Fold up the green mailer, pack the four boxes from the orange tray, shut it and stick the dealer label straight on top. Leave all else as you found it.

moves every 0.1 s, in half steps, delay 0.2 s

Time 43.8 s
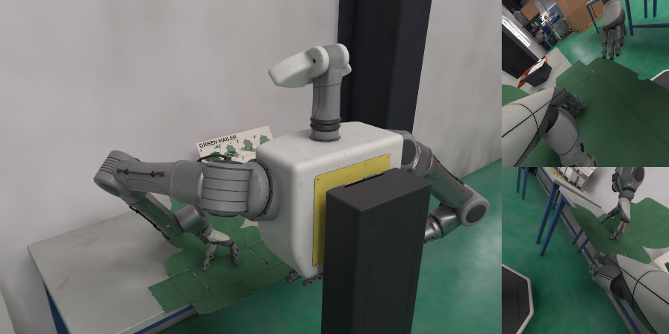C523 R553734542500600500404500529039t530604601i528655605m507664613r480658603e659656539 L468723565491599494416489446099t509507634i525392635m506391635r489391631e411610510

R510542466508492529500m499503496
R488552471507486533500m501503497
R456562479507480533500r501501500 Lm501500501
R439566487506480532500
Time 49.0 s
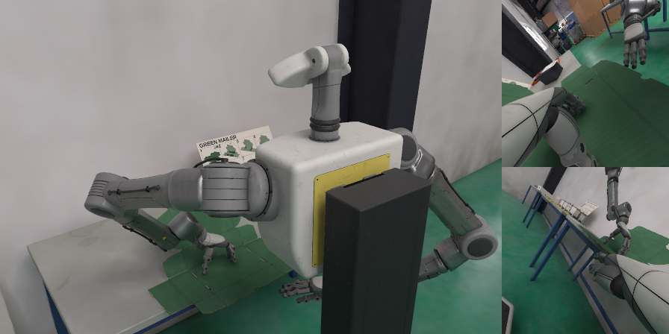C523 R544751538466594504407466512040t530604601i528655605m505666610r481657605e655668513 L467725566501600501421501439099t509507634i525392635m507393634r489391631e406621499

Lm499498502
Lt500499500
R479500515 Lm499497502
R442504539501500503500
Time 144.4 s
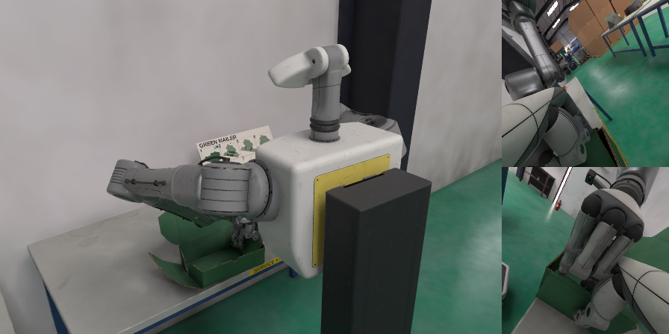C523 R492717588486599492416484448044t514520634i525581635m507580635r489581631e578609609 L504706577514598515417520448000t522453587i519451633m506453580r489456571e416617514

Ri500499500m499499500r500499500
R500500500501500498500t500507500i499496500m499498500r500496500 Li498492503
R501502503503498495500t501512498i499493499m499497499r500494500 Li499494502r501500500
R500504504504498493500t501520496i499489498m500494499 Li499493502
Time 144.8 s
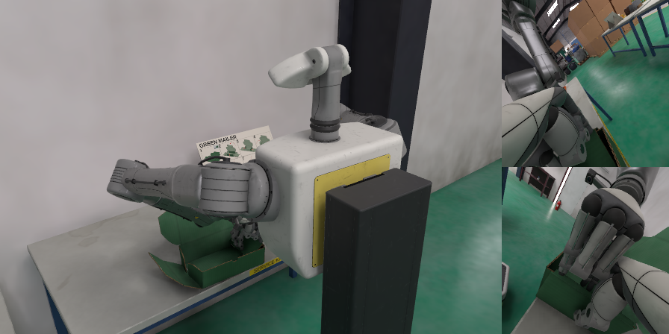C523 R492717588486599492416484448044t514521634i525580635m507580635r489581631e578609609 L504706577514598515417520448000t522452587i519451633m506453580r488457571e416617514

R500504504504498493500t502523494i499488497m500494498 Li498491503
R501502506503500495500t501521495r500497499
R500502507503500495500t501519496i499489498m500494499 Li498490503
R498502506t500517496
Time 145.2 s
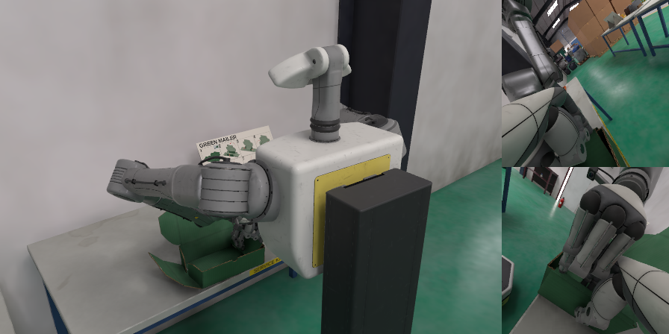C523 R492718589491599494416489446036t515526633i525577635m507578635r489576631e575607609 L504706577514598515417520448000t522452587i519451633m506453580r489457571e416617514

Rt500514497i499490498r500498500
Rt499511498i499493499m500496500 Li498489503
Rt499508499i499495499m500497500r500499500 Li498488503
R500502504501500498500t499508499m500496499 Li498487503
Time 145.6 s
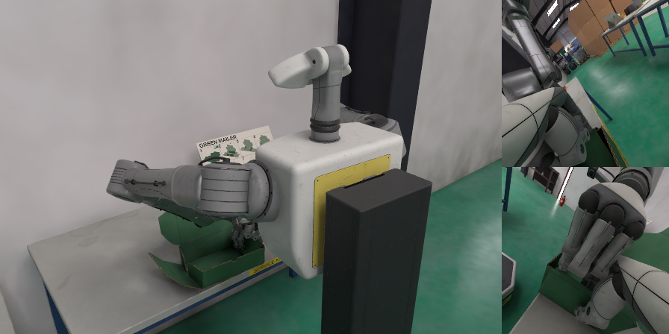C523 R492718589492600495416491446035t515526633i525577635m507578635r489575631e573606609 L503706577514598516417520448000t522452587i519450634m506453580r489457571e416617514

R501506506503500495500t500517496i499489498m499494498r500497500 Li498487504
R501508506505500492500t501527492i499484496m499491497r500496499 L499524497i499495502
R503510507506500490500t501529490i499483495m499490497 Li499497502
R503512507509500489500t501530490i498481495m500488497r500495499 Li499498501
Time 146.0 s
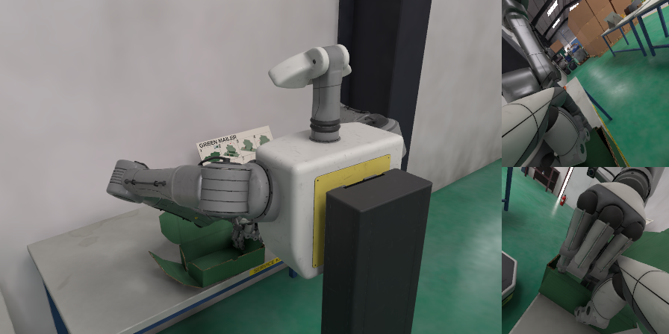C523 R492718589494600496416492446035t515526634i525577635m507578635r489575631e572605609 L503706577514598516417520448000t522452587i519448633m506453580r489457571e416617514

R505512508t501529490r500496499 Li499493503
Rt501529490 Li499495502
Rt501529490 Li500500501
Rt500529490 L500524500i500499500
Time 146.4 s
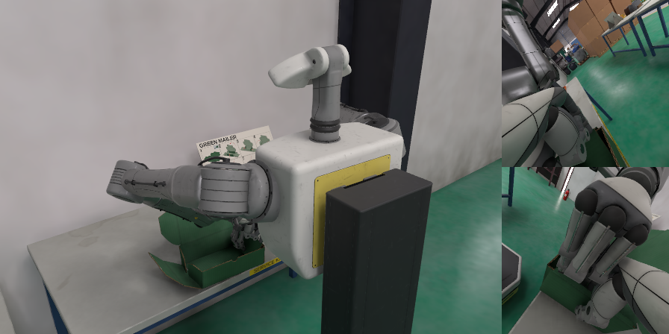C523 R492718589498600499416498445033t515528633i525576635m507578635r489574631e569602609 L503706577514598516417520448000t522452587i519450633m506453580r489457571e416618514

Rt500529490 L498524499499498502500i500501500
Rt500529490 Li500500499
Rt500529490 Li500501499
Rt500528490 Li500501499
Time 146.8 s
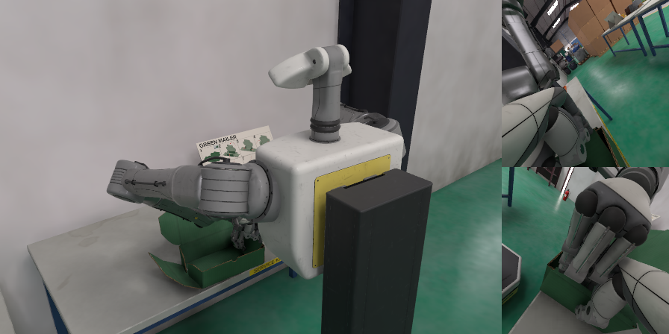C523 R492718589498600499416498445032t515528633i525576635m507578635r489574631e569603609 L503706577514598516417520448000t522453587i519452633m506453580r489457571e416618514

Rt499527491i498483495m499489497 Li500498500
R503510507501500498500t498523493i499485496m500490498
R503506507499500502500t498518495i499488497m500492498r500497500 Li499497501
R503504507497502505500t499508498i500495499m500497499r500499500
R501500506496502507500t500501500i499500500m500500499r500500499 Li499496501
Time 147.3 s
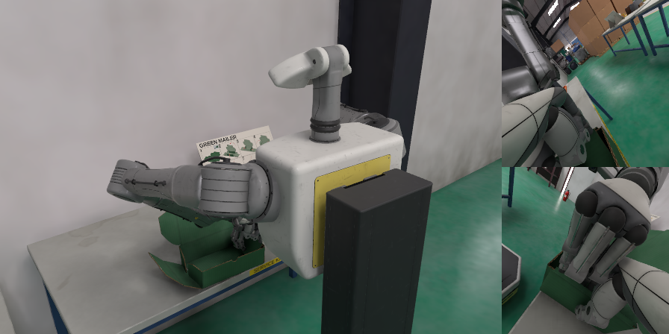C523 R492718589497600498416497445033t515528633i525576635m507577635r489574631e569603609 L503706577514598516417520447000t522453587i519452633m506453580r489457571e416617514

R500498504495500508500t500499500m500501500r500500499
R498496503495500508500i499500500m500501500r500500499 Li499495502
R497496501496500507500m500501501r500501500
Rt500500499i500501500m500502500r500502501 Li499493502
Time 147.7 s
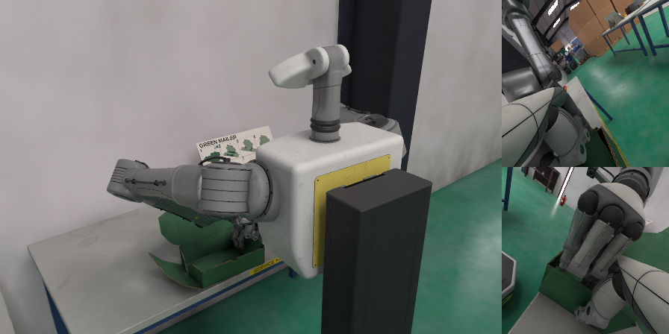C523 R492718589492599495417490446036t515526634i525578635m507579635r489575630e573605609 L504706577514598516417520447000t522453587i519452633m506453580r489457571e416617515

R500500500i500501500 Li499495502
Rr500501500
hold
Rm500499500 Li498493502
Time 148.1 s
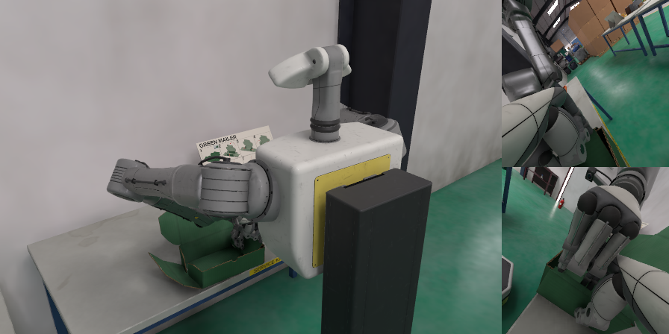C523 R492718589489599493417487446040t514524633i525580635m507580635r489577631e575607609 L504706577514598516417520447000t522453587i519451633m506453580r489457571e416617515

Rt500498501m499499500r500502501
R499502502t500502500i500497499r500499501 Li499494502
Rt500507500i500495499m499499500r500497500 Li499495502
Rt500506500i500496500m500499500r500497500
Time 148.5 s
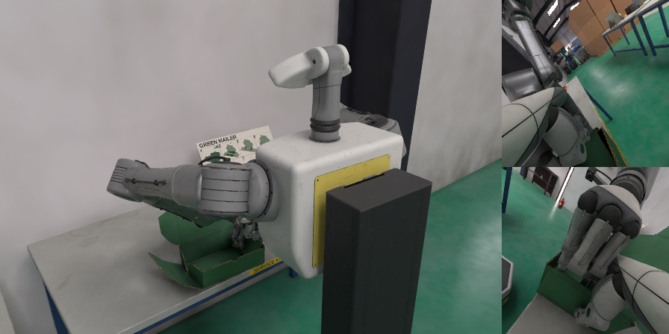C523 R492718589489599493417487446041t514523633i525580635m507580635r489578631e575607609 L504706577514598516417520448000t522452587i519451633m506453580r489457571e416617515

Rt500506500i499496500m500499500r500497500 Li499494502
Rt500506499i499496500m500498500 Li498491502
Rt500503499i499497499m500499500r500497500 L498520496i498490503
Rt500502499r500499500 L499508497
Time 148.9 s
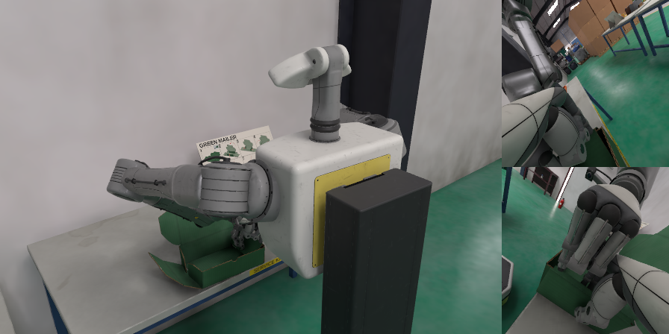C523 R492718589489599493417488446037t514525634i525578635m506579635r489576632e575607609 L503706577514598516417520448000t522452587i519451633m506453580r489457571e416617515

Rt500501500i500499500 L495490497
Rt500501500m500501500r500499500 L486464491i498492502
Ri500500501 L474444481499498497500i499497501
Rt500501500 L458440466500490493500i501504499
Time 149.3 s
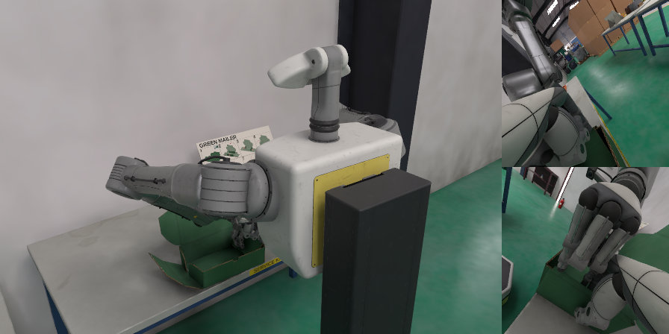C523 R492718590489599493417487446037t514524634i525577635m506578635r489575632e575607609 L502705577513598515417519447000t522452587i518443636m506453580r489457571e416615515

L443454459497480486500i501505499
L436468462495468478500
L435480464494460472500
Rt500501500 L433486464495458471500i500501500
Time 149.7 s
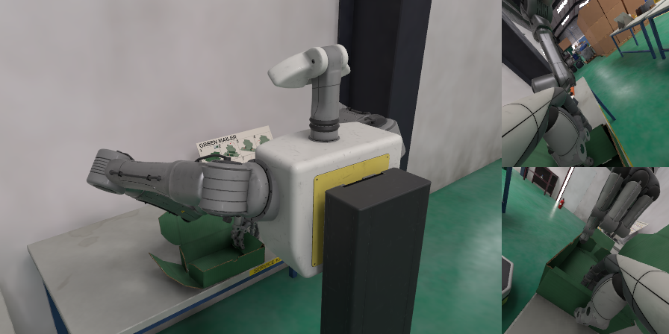C523 R492718590489599493417487446038t514524634i525577636m506579635r489575632e575606609 L493694571518597515424524439000t522452587i518447635m506453580r489457571e407607506

Ri500500499 L433488464495458471500
L433490464496456469500
Rt500501500 L433494467496456469500
L435498468496456469500e493562380
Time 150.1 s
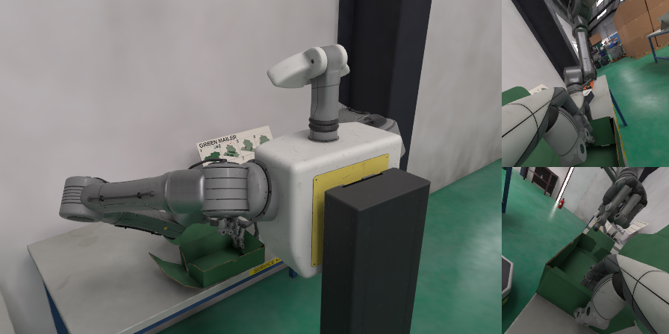C523 R492718590489599493417487446039t514523634i525577635m506579635r489575632e575607609 L480690565532593519451534420000t522452587i519449634m506453580r489457571e397615483

L438500470496456469500e501556390
L442504475495456471500e509556397
L448508474493456470500
L450512475493454470500
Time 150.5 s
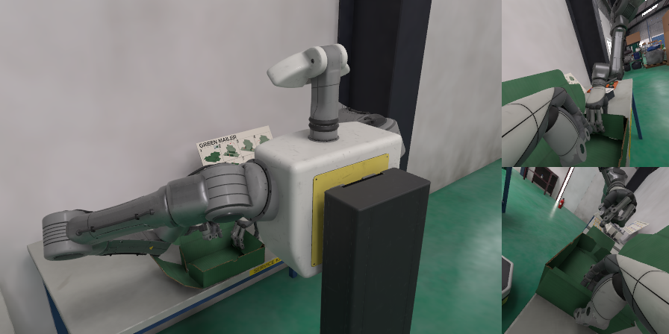C523 R492718590489599493417488446039t514523634i525577635m506579635r489575632e575607609 L467689559544585528485538409000t522452587i519449634m506453580r489457571e394625459

L451516476496454469500
L452520479496456469500
L453526480495456471500
L455530481495454471500
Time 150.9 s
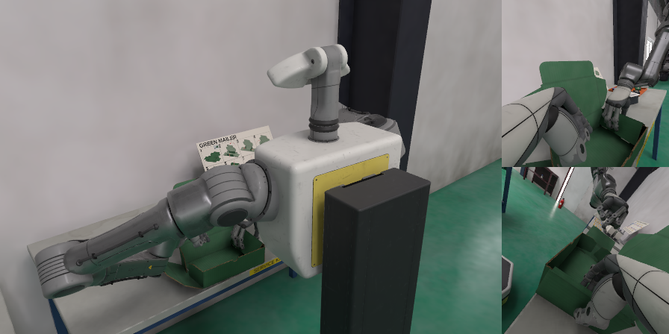C523 R492718590489599493417488446039t514523634i525577635m506579635r489575632e575607609 L457691555551576539522533408000t522452587i519449634m506453580r489457571e397635441

L459532483497454472500
L460536484497454472500
L468534487497462475500
L484520492498478485500
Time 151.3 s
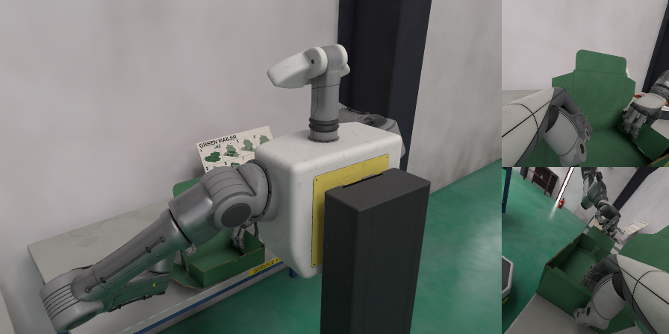C523 R492718590489599493417488446039t514523634i525577635m506579635r489575632e575607609 L448697552552567552554522419000t522452587i519449634m506453580r489457571e405645428

hold
L500500500
L501500498499498502500
Rt500501500 L501500498
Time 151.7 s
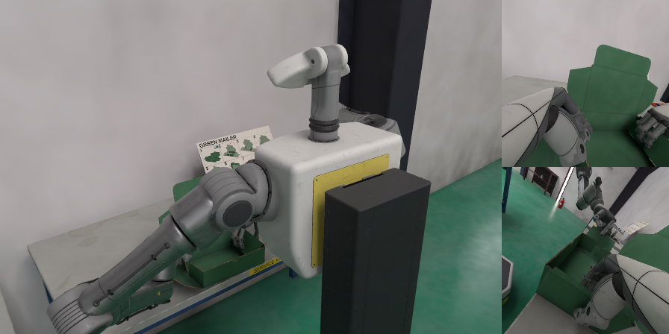C523 R492718590489599493417488446039t514523634i525577635m506579635r489575632e575607609 L444700551551563559566515426000t522452587i519449634m506453580r489457571e410651423

hold
Lt500500501i499496501
L503498499t498502516i498476505m500497510r500500504
Lt493519539i497446501m498479531r498493525
Lt488550543i503423485m499439540r497458548
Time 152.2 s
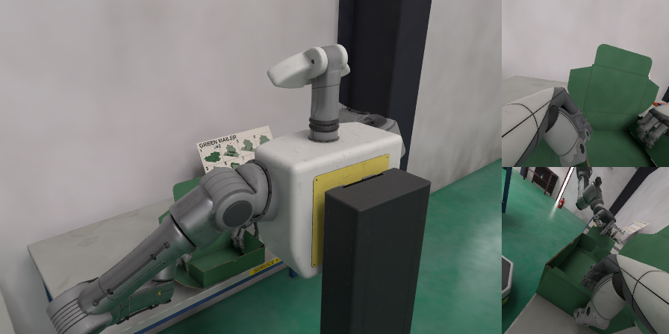C523 R492718590489599493417488446039t514523634i525577635m506579635r489575632e575607609 L444700551550564559567515427000t522452587i519449634m506453580r489457571e409651423

Lt486578517i506433475m500418523r496413538
Lt490568494i508460477m502430504r501409511
Lt495540483i505486488r502438489
Lt499514489i503493494m501483493
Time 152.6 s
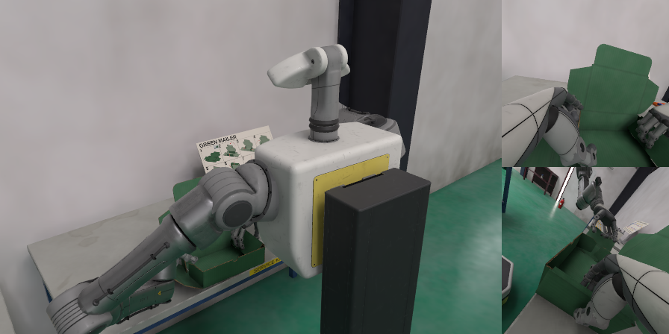C523 R492718590489599493417488446039t514523634i525577635m506579635r489575632e575607609 L444700551550564559567515427093t511497633i520376627m505400622r487420620e409651423

Lt500505495r501493496
Lt500503497m500495497
Lt500501499i500501502m500500501r500501501
L510508504t500499500i500502501m500500501r500502502
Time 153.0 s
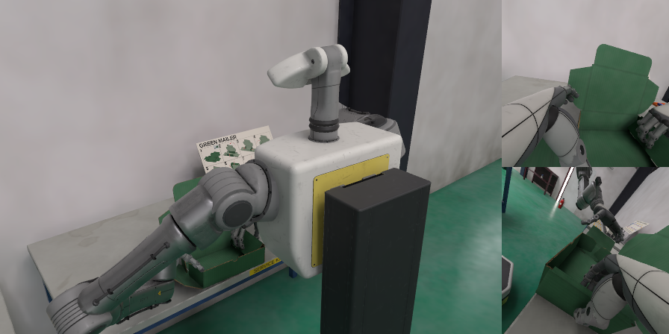C523 R492718590489599493417488446039t514523634i525577635m506579635r489575632e575607609 L444700551550564559567515427104t506538616i525358613m507359613r489358609e409651423

L516520508502500501500t499495504i500504503m500501501r500505504
L521526511502498501500t500499500i500504503m500502502r500502502
L520524510t500497502i500504504m500505505r500504503
L518520509502498501500t500497501i500504504r500504504
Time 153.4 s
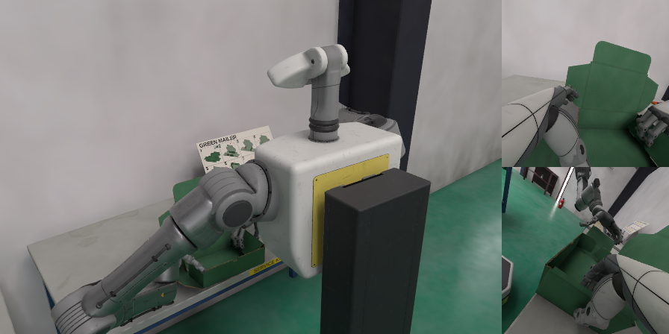C523 R492718590489599493417488446039t514523634i525577635m506579635r489575632e575607609 L446703552550563559567515427104t506537617i525361614m507358613r489360612e411653424

L516518508t501495503i500504504m500505505r500505504
L516516508t500496505i500504504m500505505r500504504
L514514509t500496502i500502501m500502501r500505505
L509510508498500499500t499495503i500503502m500502501r500505505
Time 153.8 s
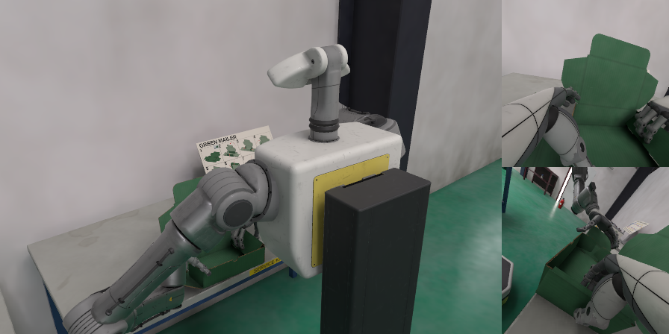C523 R492718590489599493417488446039t514523634i525577635m506579635r489575632e575607609 L449707554549563560567516428104t506533619i525365619m507364619r489365616e415660425

L507508507t500494502m500501499
L504506505498502499500t500493504i500503502m500502501r500503502
L502506504t499495503
L502506504500502500500t499495503
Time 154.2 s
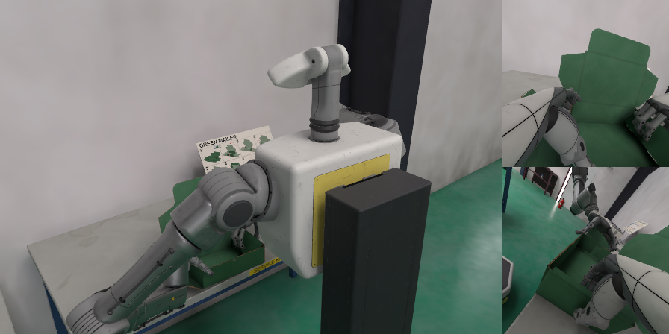C523 R492718589489599493417488446040t514523634i525577635m506579635r489574632e575607609 L451709555550563559567514427104t507531620i525369622m507367621r489370621e416661428

L503506502500502500500t499496503r500501501
L504504500t499496502
L503504499502502501500t499497502
R501500498 Lt499497502
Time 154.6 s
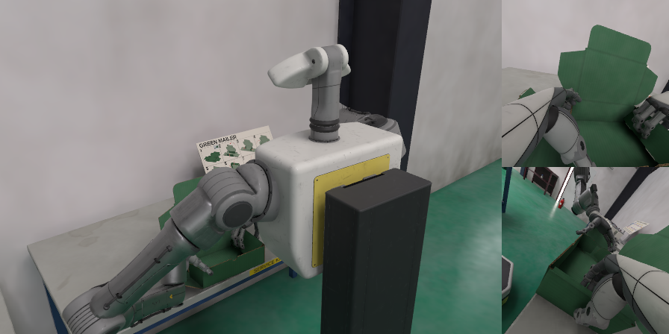C523 R492718589489599493417488446040t514523634i525577635m506579635r489574632e575607609 L451709555553564556566511426104t507529623i525370623m507368621r489371622e413659429

L501504498502500501500t499497502
Lt499498501
L501502498t499498500i500501501m500501501r500501501
L501498498502500501500t499500500i500503502m500503502r500503502
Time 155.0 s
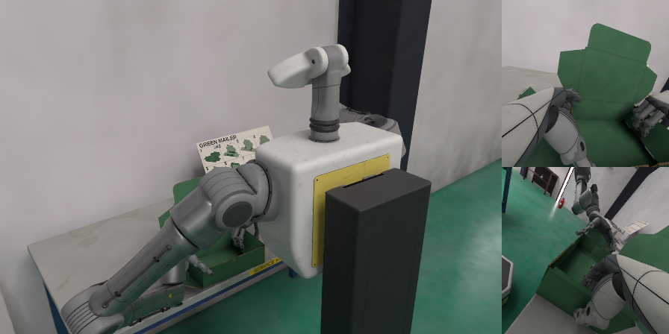C523 R492718589489599493417488446040t514523634i525577635m506579635r489574632e575607609 L451710555553564555566510425104t507525627i525370623m507368621r489372622e413658430

Lt499498502i500505504m500505504r500504503
Lt499496502i500505503r500504502
Lt499494502
Lt499498500i500501500
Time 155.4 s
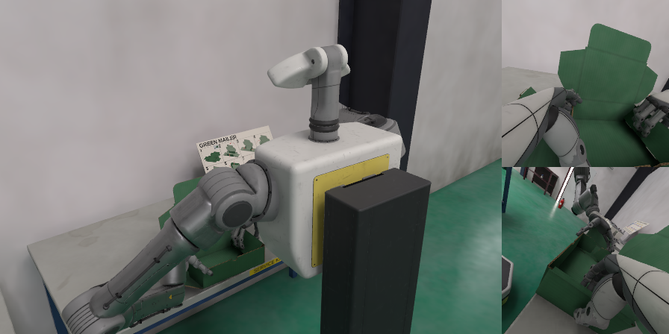C523 R492718589489599493417488446040t514522634i525577635m506579635r489574632e575607609 L451710555553564556566511425104t507523627i525374625m507370624r489375624e413658429

Lt499499500
Lt499498501i500501501m499502501r500501501
R503498499498498503500i500501500r500501500 Lt499496501m499503501
R502496501496498507500t500500499r500503500 Lt499495502i500502501
R501494503494498510500t499497500i500505501m500504501r500508500 Lt499493502i500503501m499503501
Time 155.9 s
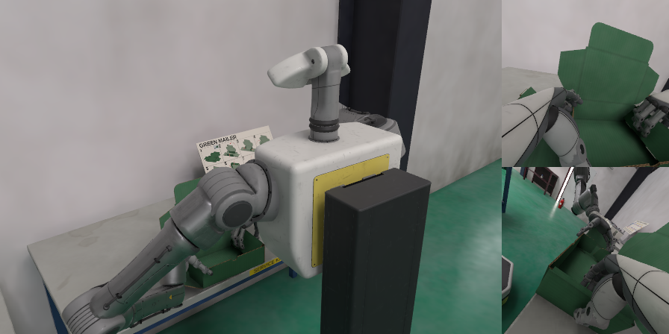C523 R492718589489599493417488446040t514522634i525577635m506579635r489574632e575607609 L451710555553564556566511425104t508521628i525376626m507372625r489377625e414659429

R499490502492500512500t500499500i500502501m500501501r500505500 L503502499t499493503i500503502m499503502r500501501
R500490500492500512500t500497500i500505500m500504500r500507500 Lt499492502i500503501
R502490497494500510500t499496500i500506500m500504500r500505500 Lt499493502i500503501m500503501
R501492498496500507500m500505499 Lt498492502i500503501
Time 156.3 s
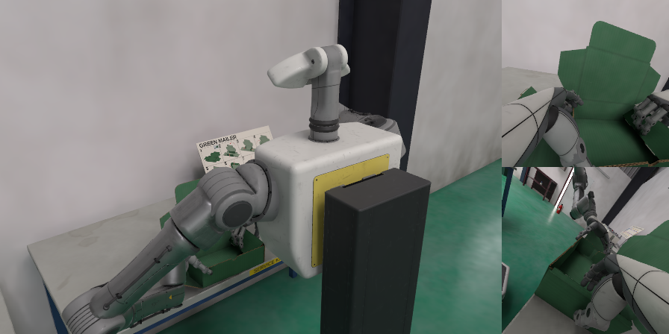C523 R491717590483598489418480446046t513519634i525581636m506582636r489581632e578609609 L451710555553564556565511425104t508517629i524379628m507374626r489377626e414659429

R501496498498500503500 L500500500t499489501i500506503m500507503r500503501
Ri500499500m500502500 Lt499488501i500506503r500504502
Rt500501499 Lt499489501i500505503m499506503
Rt500502499i500500499m500501500 Lt498491501i500504502m499504502r500503502
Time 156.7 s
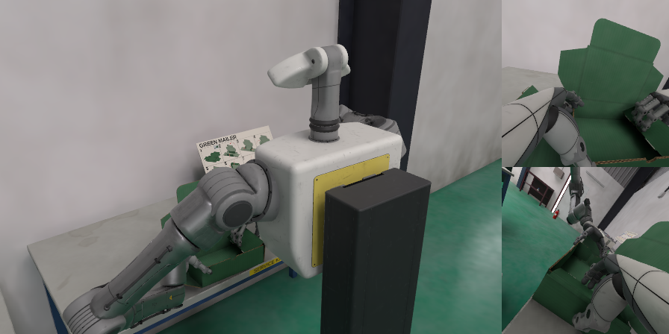C523 R491715590478597486420474446056t513514634i525587636m506586635r489585632e580611609 L451710555553564556565511425104t509510631i524383630m507377627r489378627e414659429

Rt501507499i500498500m500499500r500497500 Lt498492502i500504502m499503502
R501498498t501510500i500497500m500498500 Lt498492501i500505502m500503502r500503501
Rt501510500i500496500 Lt498486502i500510504m500509504r500505502
Rt500509499i500494499m500498499r500498500 Lt498493502i500506503m500507503r500508502
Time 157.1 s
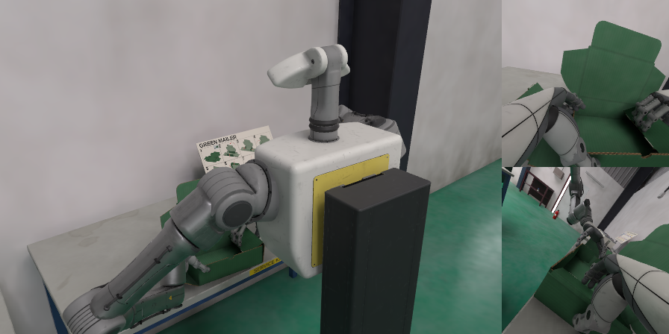C523 R491715590478597486420474446057t513514634i524587635m506587635r489585632e580611609 L451710555553564556565511425097t510500633i524389633m507383631r489382629e414659429

Rt500508499m500497499r500498500 Lt497502501i500501501m500503502
Rt500507499m500497500 Lt497507501i500498501m500501502r500506501
Rt500505499i500497500 Lt497512498i500491497m500495499r500493498
Rt499503499i500498500m500499500 Lt498510498i500496499m500501501r499500500
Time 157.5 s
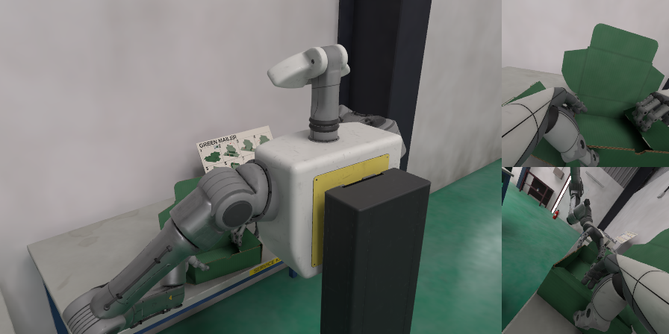C523 R491715590478597486420474446050t513519634i525585635m506585635r489582632e580611609 L451710555553564556566511425083t511493635i524397636m507391634r489389631e414659429

Rt499502500i500499500 Lt499511498i500495499m500498501r500497500
Rt499501500m501500500 Lt499510497i501494498m500496499r500496499
Rt499501500i500499500 Lt499508497i500494498m500494498
Rt499501500m500501500 Li500496498
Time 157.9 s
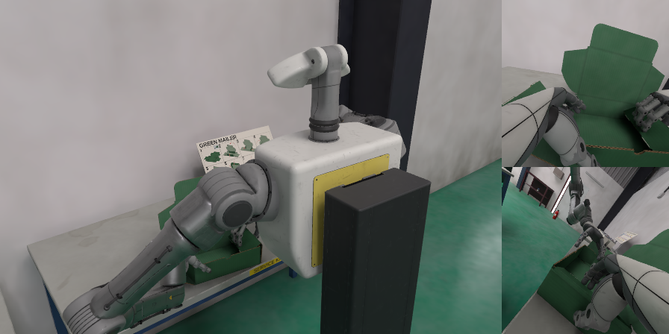C523 R491715590478597486420474446050t513519634i525585635m506585635r489581632e580611609 L451710555553564556566511425101t509506634i524389635m507389635r488388631e414659429

Rt499501500 Li500496498r500497499
Rt499501500 Lr500497499
Rt499501500i500499500 Lt500501500
L499486497t500502499i501493497m500499499r500497498
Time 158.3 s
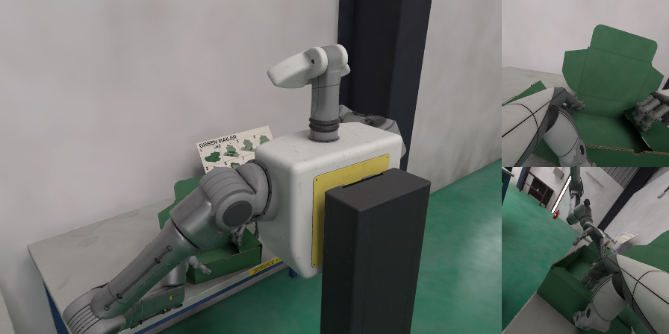C523 R491715590478597486420474446051t513518634i525585635m507585635r489581632e580611609 L451710555553564556566511425104t508513631i524388635m507383633r489384630e414659429

L494464494
L490456494t500502499i501490496m500498499r499496498
L490466496t500502499i500494497m500498499r500498499
L493482500502502501500t500502499i500495497m500498499
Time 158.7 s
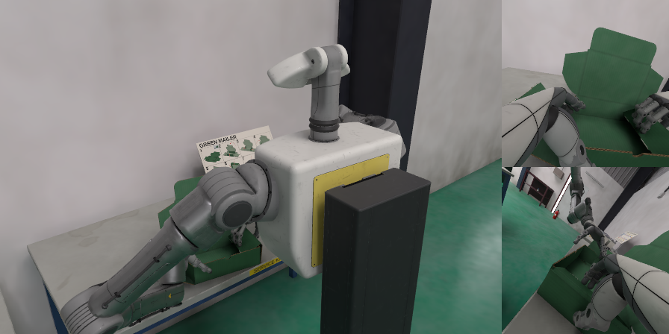C523 R491715590478597486420474446051t513518634i525586635m506585635r489581632e580611609 L450707555553564556566511425104t508515630i525386634m507383633r489381628e412657429

L493492507503504502500t500504498i500492496m500496498r500498499
L489500510503506502500t500501499i500496497m500499499r500500499
L488500511503506502500t500504498i500493495m500496497r500497498
L487502513503506502500t500500499i500496497m500500499r500500499
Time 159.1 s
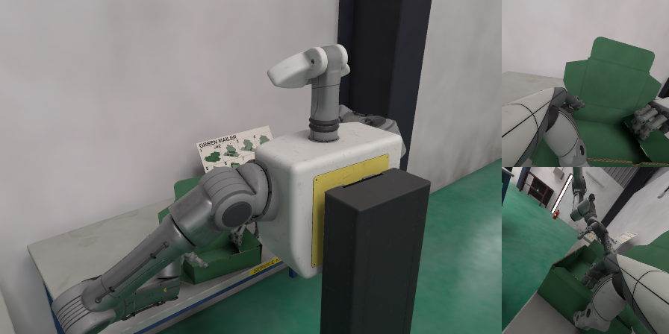C523 R491715590478597486420474446051t513518634i525586635m506585635r489581632e580611609 L448703555553564556565512425104t508517629i525383633m507380631r489379627e410653428

L489502514503504502500t500504498i500493495m500496498r500496498
L490504512503504502500t500501500i500499499m499500500r500499500
L491502511503504502500t499504499i500498498m500496498r500496498
L492504509503504502500m500498499r500498499
